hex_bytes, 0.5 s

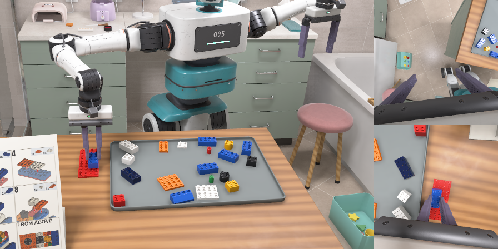R -262 793 1235, 0 100 0, -99 0 -15, 25. L 501 541 1601, 0 100 0, -87 0 -49, 128. Base. Camera 838, 2 48 88, 100 -5 0

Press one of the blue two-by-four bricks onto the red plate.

7F28088D0800800800FFF800800800800800800000800800800
